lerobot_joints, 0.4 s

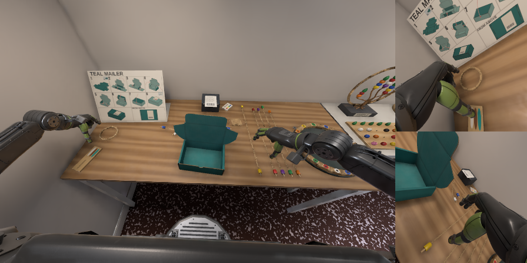R joints 13 77 -26 126 62 -42 15, 426 -271 941, 13 8 -99, 85 49 16, 82, tips 15 -2 125, 24 95 126, 6 95 126, -10 40 66, -21 39 60. L joints 29 74 -33 81 70 -46 11, 512 538 904, 3 0 -100, -99 -13 -3, 71, tips 15 12 123, 15 -105 124, 6 -44 75, -10 -40 66, -22 -39 60. Torso joints 452. Base. Head 2 50. Camera 106 3 1416, 64 2 -77, 4 -100 0
{"right_j1.pos": 13.2, "right_j2.pos": 76.9, "right_j3.pos": -25.7, "right_j4.pos": 125.5, "right_j5.pos": 61.7, "right_j6.pos": -42.2, "right_j7.pos": 15.2, "right_grip.pos": 85, "right_thumb_x.pos": 14.6, "right_thumb_y.pos": -1.7, "right_thumb_z.pos": 124.8, "right_index_x.pos": 23.7, "right_index_y.pos": 95.5, "right_index_z.pos": 125.5, "right_middle_x.pos": 5.9, "right_middle_y.pos": 95.2, "right_middle_z.pos": 125.5, "right_ring_x.pos": -9.7, "right_ring_y.pos": 39.9, "right_ring_z.pos": 65.8, "right_little_x.pos": -21.0, "right_little_y.pos": 38.8, "right_little_z.pos": 59.6, "left_j1.pos": 29.1, "left_j2.pos": 73.6, "left_j3.pos": -33.5, "left_j4.pos": 81.1, "left_j5.pos": 69.6, "left_j6.pos": -46.0, "left_j7.pos": 11.0, "left_grip.pos": 74, "left_thumb_x.pos": 14.7, "left_thumb_y.pos": 11.8, "left_thumb_z.pos": 123.0, "left_index_x.pos": 14.9, "left_index_y.pos": -105.3, "left_index_z.pos": 123.8, "left_middle_x.pos": 5.9, "left_middle_y.pos": -43.7, "left_middle_z.pos": 74.8, "left_ring_x.pos": -10.4, "left_ring_y.pos": -40.3, "left_ring_z.pos": 66.4, "left_little_x.pos": -21.6, "left_little_y.pos": -38.6, "left_little_z.pos": 59.5, "t1.pos": 452.4, "forward.pos": 0.0, "left.pos": 0.0, "turn_left.pos": 0.0, "pan.pos": 2.0, "tilt.pos": 50.0}

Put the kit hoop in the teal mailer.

{"right_j1.pos": 12.2, "right_j2.pos": 78.1, "right_j3.pos": -25.3, "right_j4.pos": 126.4, "right_j5.pos": 61.4, "right_j6.pos": -41.3, "right_j7.pos": 16.1, "right_grip.pos": 85, "right_thumb_x.pos": 14.7, "right_thumb_y.pos": -1.6, "right_thumb_z.pos": 124.8, "right_index_x.pos": 23.6, "right_index_y.pos": 94.9, "right_index_z.pos": 125.5, "right_middle_x.pos": 5.9, "right_middle_y.pos": 95.4, "right_middle_z.pos": 125.5, "right_ring_x.pos": -9.7, "right_ring_y.pos": 40.4, "right_ring_z.pos": 65.5, "right_little_x.pos": -21.2, "right_little_y.pos": 39.3, "right_little_z.pos": 59.2, "left_j1.pos": 28.2, "left_j2.pos": 74.7, "left_j3.pos": -33.3, "left_j4.pos": 82.1, "left_j5.pos": 70.0, "left_j6.pos": -45.3, "left_j7.pos": 11.6, "left_grip.pos": 74, "left_thumb_x.pos": 14.7, "left_thumb_y.pos": 11.7, "left_thumb_z.pos": 123.2, "left_index_x.pos": 14.8, "left_index_y.pos": -105.3, "left_index_z.pos": 124.0, "left_middle_x.pos": 6.2, "left_middle_y.pos": -43.0, "left_middle_z.pos": 75.0, "left_ring_x.pos": -10.5, "left_ring_y.pos": -40.2, "left_ring_z.pos": 66.2, "left_little_x.pos": -20.8, "left_little_y.pos": -38.7, "left_little_z.pos": 59.0, "t1.pos": 452.3, "forward.pos": 24.0, "left.pos": 0.1, "turn_left.pos": 0.0, "pan.pos": 2.0, "tilt.pos": 50.1}
